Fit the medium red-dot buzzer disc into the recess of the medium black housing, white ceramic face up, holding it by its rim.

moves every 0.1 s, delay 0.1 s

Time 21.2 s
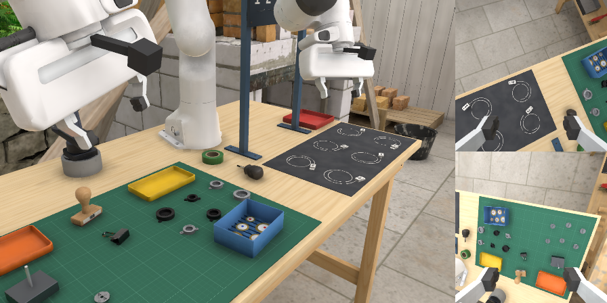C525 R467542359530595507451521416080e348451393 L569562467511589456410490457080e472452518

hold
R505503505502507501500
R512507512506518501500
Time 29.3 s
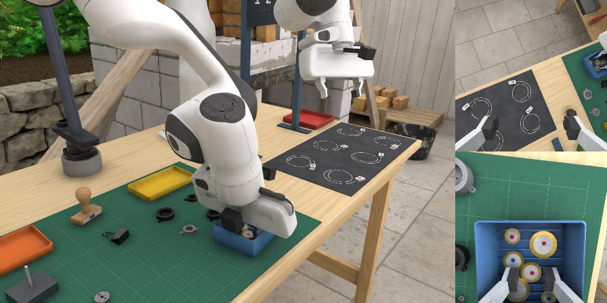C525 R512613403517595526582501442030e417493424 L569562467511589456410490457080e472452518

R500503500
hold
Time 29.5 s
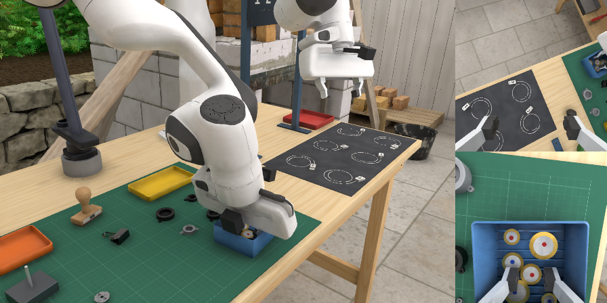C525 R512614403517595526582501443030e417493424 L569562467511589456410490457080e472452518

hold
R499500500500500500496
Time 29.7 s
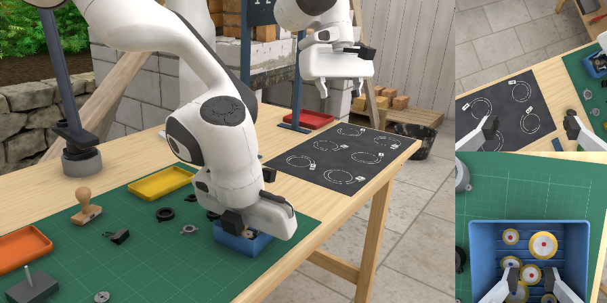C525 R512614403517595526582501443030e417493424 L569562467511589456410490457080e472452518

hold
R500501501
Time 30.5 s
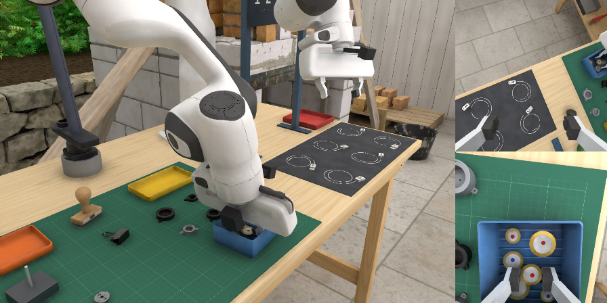C525 R512611404517595526582501443026e416491424 L569562467511589456410490457080e472452518

R500478500
R500481500
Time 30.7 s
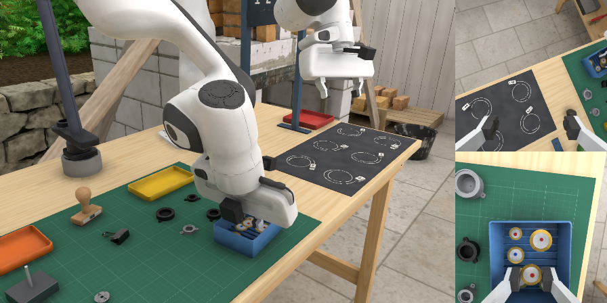C525 R511606403518595526582500443026e414488424 L569562467511589456410490457080e472452518

R500488500
R500495500
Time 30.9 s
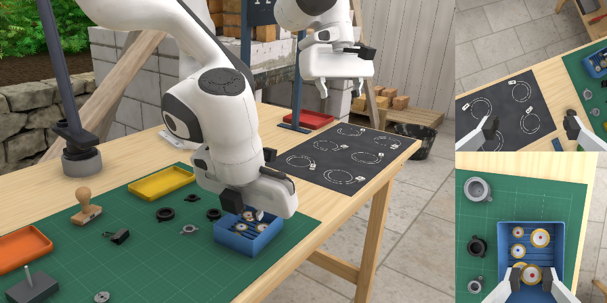C525 R511602403517595526582500443026e413486424 L569562467511589456410490457080e472452518

R500500500
hold
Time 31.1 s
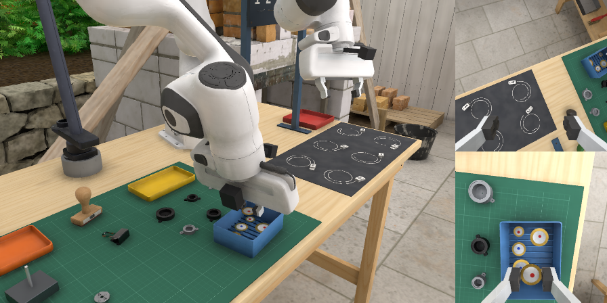C525 R512600403517595526582501443026e412485424 L569562467511589456410490457080e472452518

hold
hold
R492499508497495500500
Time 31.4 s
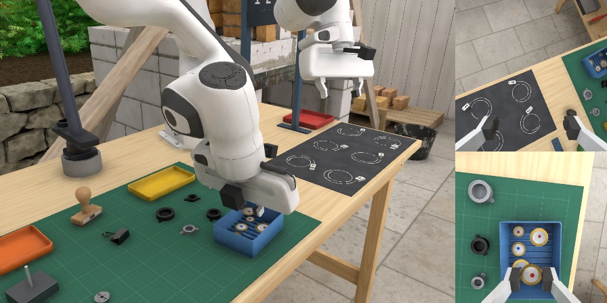C525 R512600403517595526582501443026e412485424 L569562467511589456410490457080e472452518

R485498515495490500500e490492513
R482498520493486501500
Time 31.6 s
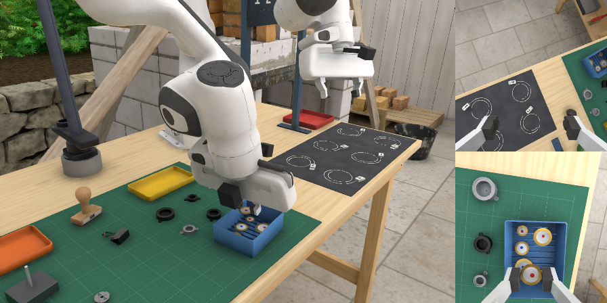C525 R508600407516596524586498449026e410483426 L569562467511589456410490457080e472452518

R481500518492484502500
R482501518492483503500
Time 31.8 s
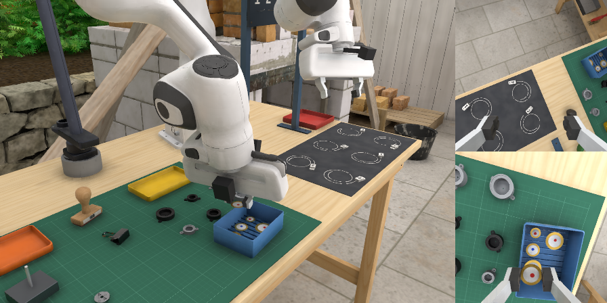C525 R504600410512597519592496460026e408482429 L569562467511589456410490457080e472452518

R482503519492483503500
R481506519493484503500
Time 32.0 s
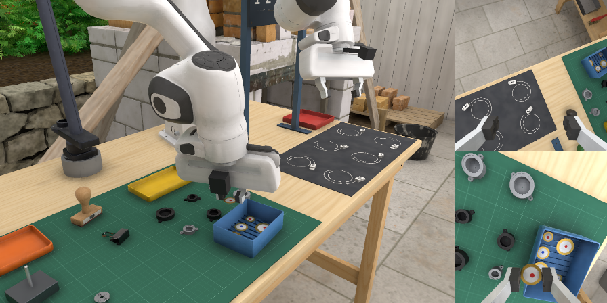C525 R500601415508599515596497473026e406481431 L569562467511589456410490457080e472452518

R482508518493485504500
R485511514494489504500
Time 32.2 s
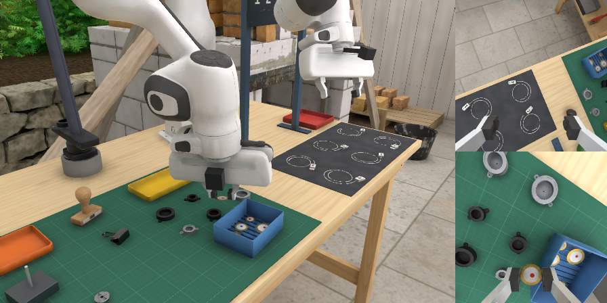C525 R496602419504599510599498484026e404480434 L569562467511589456410490457080e472452518

R489513511496495503500
R495509505
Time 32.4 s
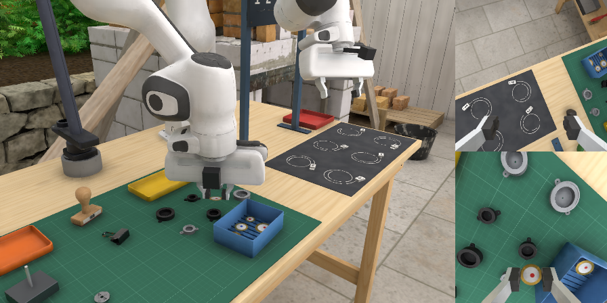C525 R494605421501600507599500489026e404481436 L569562467511589456410490457080e472452518

R499503502500499500500
hold
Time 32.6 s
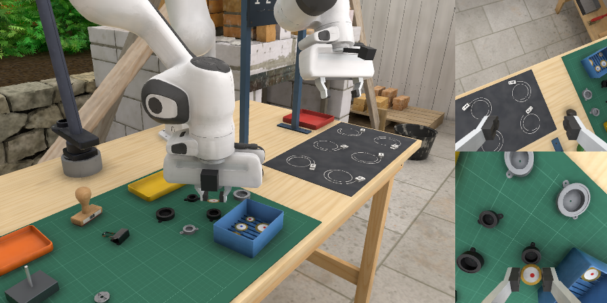C525 R494606421501600507599500489026e404481436 L569562467511589456410490457080e472452518

hold
hold
R500504500
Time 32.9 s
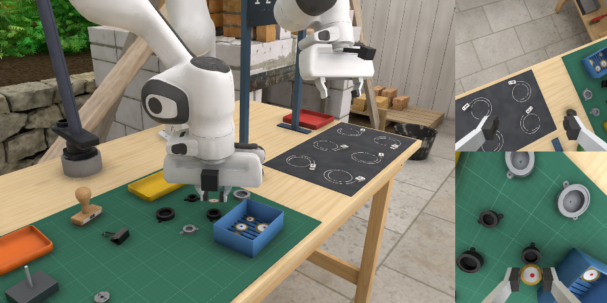C525 R494606422501600507599500490026e404481436 L569562467511589456410490457080e472452518

R500508500
R499511500
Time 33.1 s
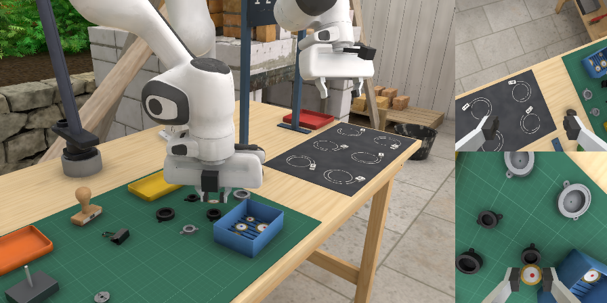C525 R494607422501600507599500490026e404482436 L569562467511589456410490457080e472452518

R500510500
R500508500
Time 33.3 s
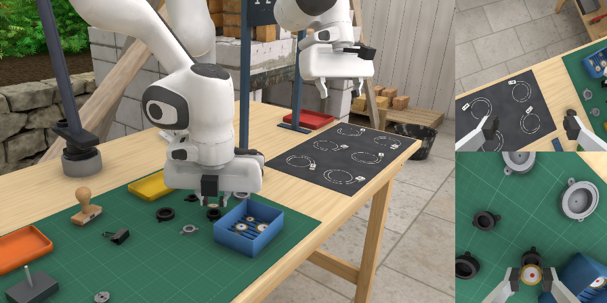C525 R493609422501600507599500490026e405483436 L569562467511589456410490457080e472452518

R500507500
R500505500
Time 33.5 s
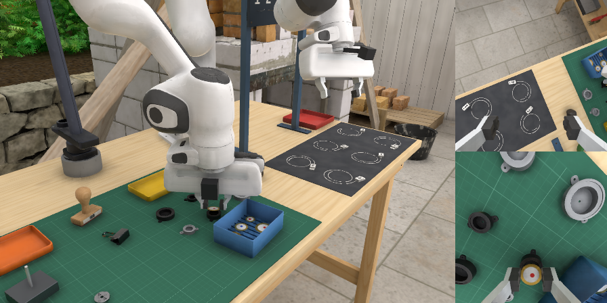C525 R493611422501600507599500490026e406484437 L569562467511589456410490457080e472452518

R500504500
hold
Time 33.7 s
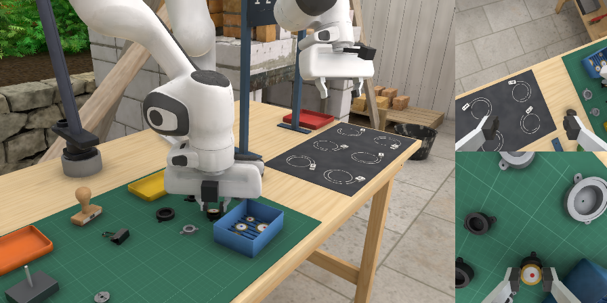C525 R494612422501600507599500490026e407485437 L569562467511589456410490457080e472452518

hold
R500500501
